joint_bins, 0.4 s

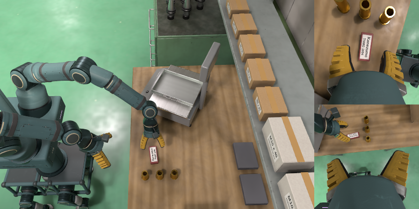R joints -22 2 -24 129 132 -18 32, 497 -241 277, 57 2 -82, 4 -100 0, 87. L joints -25 70 -18 64 36 47 90, 670 -112 73, 4 -49 -87, -100 -9 0, 66. Torso joints 103. Camera 688 -749 1271, 1 60 -80, 100 -2 -1

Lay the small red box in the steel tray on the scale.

128 128 128 128 127 128 129 255 127 150 126 111 125 124 135 188 128
